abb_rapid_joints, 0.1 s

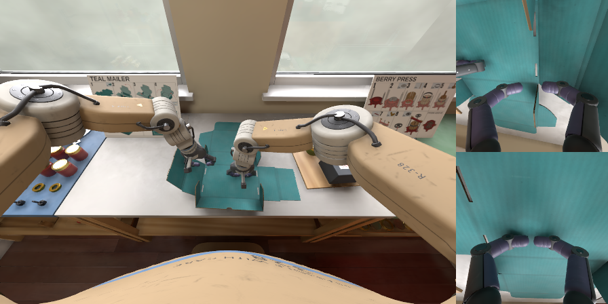R joints 80 -7 -116 63 -61 -10 75, 432 -54 796, 19 -1 -98, 3 100 0, 6, tips 0 -13 125, 0 10 125. L joints 89 13 -114 80 -52 0 64, 453 104 852, 13 -21 -97, 7 98 -20, 29, tips 0 23 130, 0 -22 130. Torso joints 539. Base. Head 0 52. Camera 94 1 1401, 62 0 -79, 0 -100 0
T_ROB_R: MoveAbsJ [80.0,-7.3,-115.8,63.2,-60.6,-10.0,74.6], vmax, fine, tool0;
T_ROB_R: g_MoveTo 6.2;
T_ROB_R: Set_thumb [0.0,-12.7,124.5];
T_ROB_R: Set_index [0.0,10.1,124.9];
T_ROB_L: MoveAbsJ [88.8,13.5,-113.8,80.1,-51.5,-0.4,64.2], vmax, fine, tool0;
T_ROB_L: g_MoveTo 28.8;
T_ROB_L: Set_thumb [0.0,23.2,129.8];
T_ROB_L: Set_index [0.0,-22.2,130.5];
Set_torso [538.5];
Set_base [0.0,0.0,0.0];
Set_head [0.0,51.6];

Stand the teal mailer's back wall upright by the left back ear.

T_ROB_R: MoveAbsJ [78.9,-7.5,-116.5,62.8,-59.6,-10.4,74.3], vmax, fine, tool0;
T_ROB_R: g_MoveTo 17.3;
T_ROB_R: Set_thumb [0.0,-17.6,130.0];
T_ROB_R: Set_index [0.0,16.5,130.2];
T_ROB_L: MoveAbsJ [87.9,7.8,-116.5,64.1,-48.8,6.4,57.4], vmax, fine, tool0;
T_ROB_L: g_MoveTo 29.0;
T_ROB_L: Set_thumb [0.0,22.8,129.4];
T_ROB_L: Set_index [0.0,-22.5,130.6];
Set_head [0.2,51.5];
